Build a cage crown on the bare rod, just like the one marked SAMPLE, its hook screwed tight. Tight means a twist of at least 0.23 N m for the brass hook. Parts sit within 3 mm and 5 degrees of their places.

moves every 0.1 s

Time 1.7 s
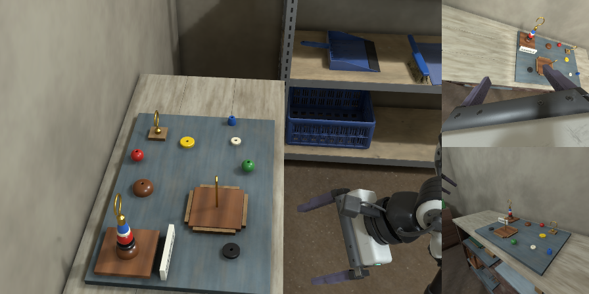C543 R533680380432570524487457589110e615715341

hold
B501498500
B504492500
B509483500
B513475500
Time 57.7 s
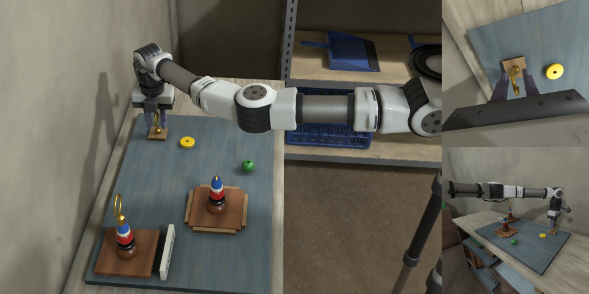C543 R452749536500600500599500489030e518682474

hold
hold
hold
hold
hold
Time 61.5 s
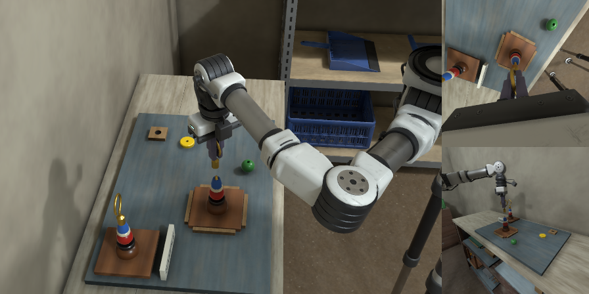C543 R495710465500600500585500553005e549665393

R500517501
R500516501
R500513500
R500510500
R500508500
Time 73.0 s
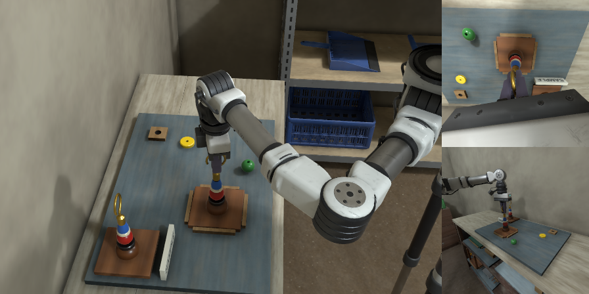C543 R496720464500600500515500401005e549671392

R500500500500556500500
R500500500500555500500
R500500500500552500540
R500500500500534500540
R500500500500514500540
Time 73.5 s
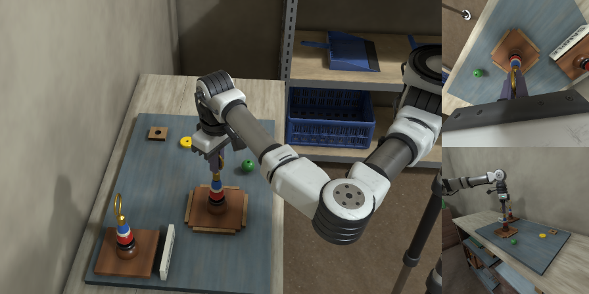C543 R496720464500600500432500426009e549672392

R500500500500502500540
R500500500500500500540
R500500500500500500529
hold
hold
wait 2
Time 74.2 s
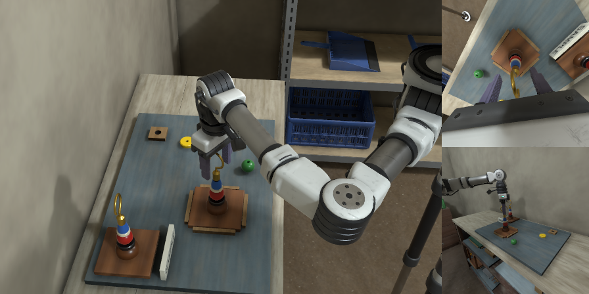C543 R496720464500600500432500427060e549672392

R500500500501478500500
R500500500501456500500e500501500
R500500500500445499500
R500500500500445499500
R500499500500445500500e499499500
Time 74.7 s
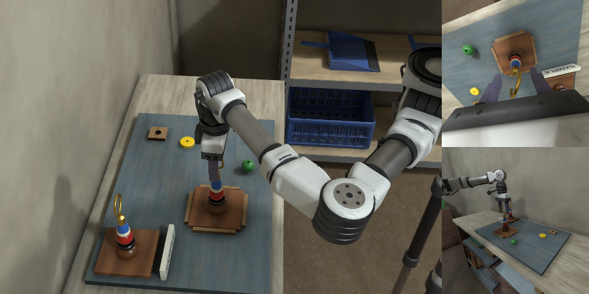C543 R495720464500600500493500400060e549672392

R500500500500444500500
R500500500501444499500
R500501500501445499500
R500500500500445500500e500500499
R500500500500444500500
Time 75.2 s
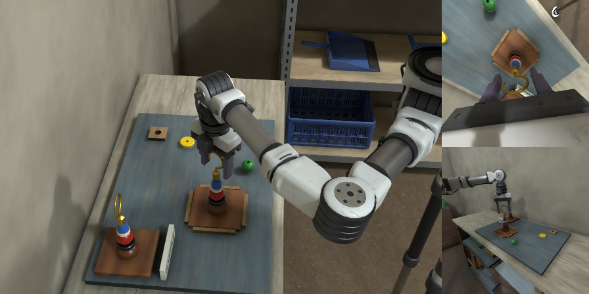C543 R496720464500600500579500439060e549671392

R500500500500444500500
R500501500501445499500
R500500500501445499500
R500500500500445500500e499500501
R500500500500444500500
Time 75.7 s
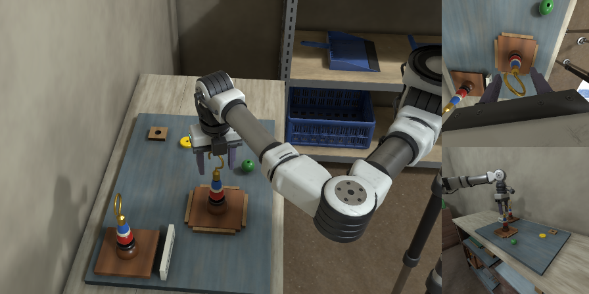C543 R495720464500600500595500532060e549670392

R500500500500444500500
R500500500500444499500
R500500500500445499500
R500500500501445500500
R500500500500445500500e501499499
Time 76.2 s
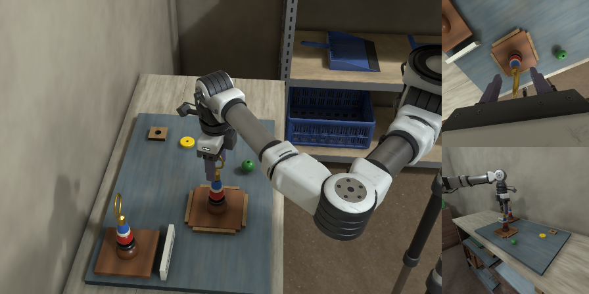C543 R496720464500600500526500597060e550669392

R500499500500445500500
R500500500500444500500
R500500500500444500500
R500500500501445499500
R500500500501445499500e501499499
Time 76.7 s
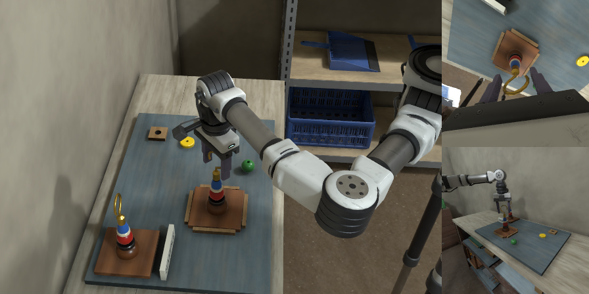C543 R496720464500600500434500575060e550667392

R500500500500444499500
R500500500500444499500
R500500500500448500500e501498499
R500500500500467500500
R500500500500487500500
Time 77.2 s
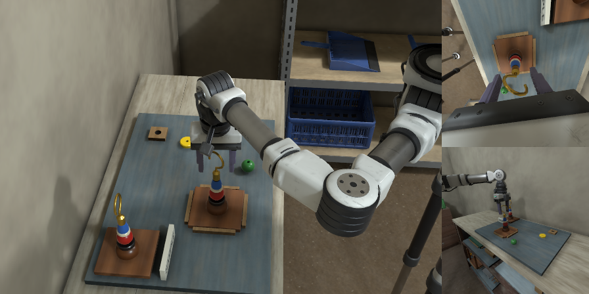C543 R496720464500600500400500498060e550666392

hold
R500500500500500500460
R500500500500500500460
R500500500500500500460
hold
R500500500500500500460
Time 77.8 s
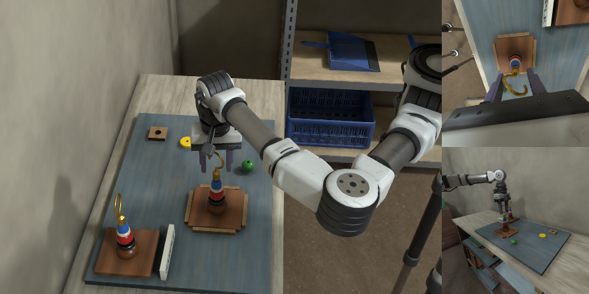C543 R496720464500600500400500496040e550666392

R500500500500500500460
hold
hold
hold
hold
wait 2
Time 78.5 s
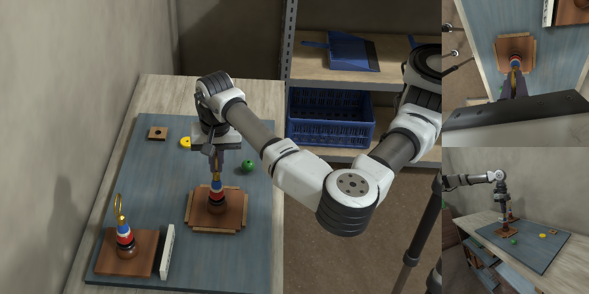C543 R495720464500600500400500496005e550666392

R500500500500522500500
R500500500500544501500
R500500500500555501500
R500500500500555501500
R500500500500555501500
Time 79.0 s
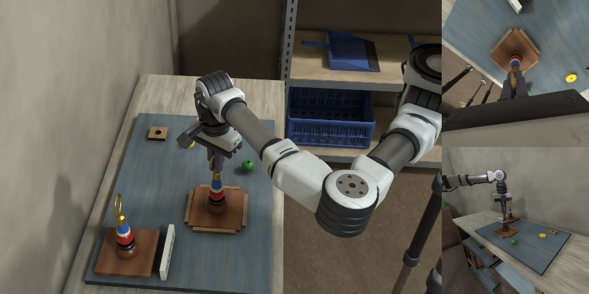C543 R495720464501600500426500567005e550667392

R500500500500555501500e500505500
R500500500500556501500
R500500500500556501500
R500500500500555501500
R500500500500555501500
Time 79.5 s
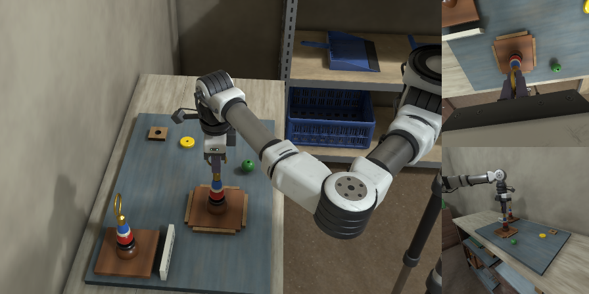C543 R496720464500600499514500599005e549668392

R500500500500556501500e500506500
R500500500501556501500
R500501500501556500500
R500501500501555500500
R500501500500555501500
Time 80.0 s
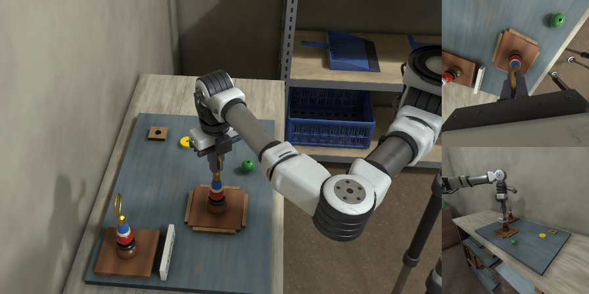C543 R496720464501600499590500543005e549670392

R500500500501556501500
R500500500501556500500
R500501500501555500500
R500501500500555501500
R500500500500556501500
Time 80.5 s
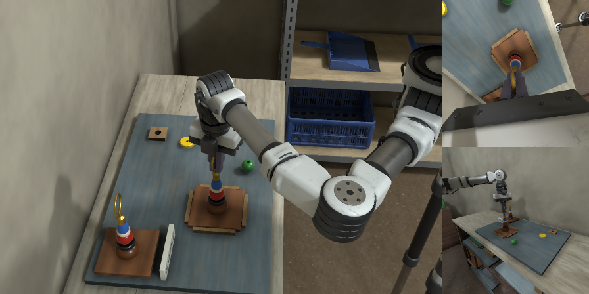C543 R496720464500600499586500449005e549671392

R500500500500556500500e500505499
R500500500500556500500
R500500500500555500500
R500500500500555500500
R500500500500556500500
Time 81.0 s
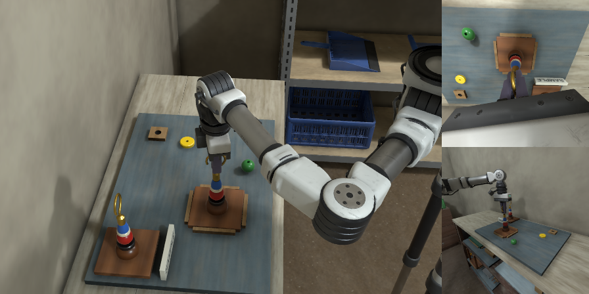C543 R496721464500600500505500400005e549672392

R500500500500556500500
R500500500500555500500
R500500500500552500540
R500500500500534500540
R500500500500514500540
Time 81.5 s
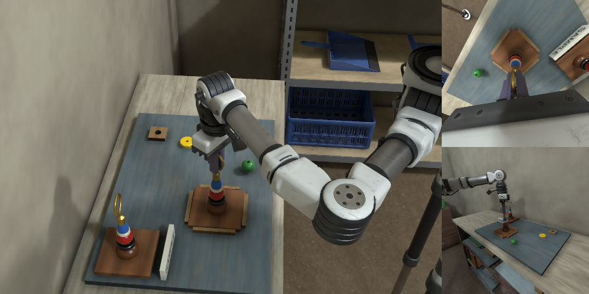C543 R496721464500600500433500426013e549672392

R500500500500502500540
R500500500500500500539
hold
hold
hold
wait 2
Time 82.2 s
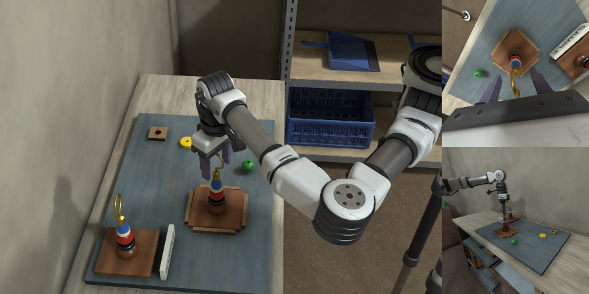C543 R496721464500600500432500426060e549672392

R500500500500478500500e500504500
R500500500500456499500
R500500500501445499500
R500500500501445499500
R500500500500445500500
